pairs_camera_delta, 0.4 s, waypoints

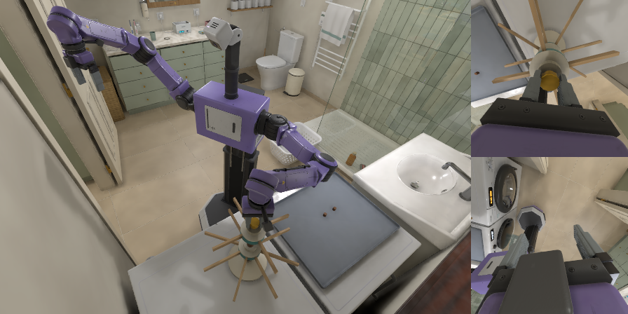R -558 -282 883, -4 71 70, -88 -35 31, 94. L 64 222 775, -4 71 70, -100 -1 -5, 35. Base. Camera 1022, 4 -71 -70

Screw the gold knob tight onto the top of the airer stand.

R: position x=+0 y=+1 z=-1 rotation rx=+0.1 ry=+0.0 rz=+0.0 | L: position x=+2 y=+3 z=+0 rotation rx=-2.5 ry=+45.1 rz=+43.7 grip=-10 | base forward=+0 left=+0 turn_left=+0.0
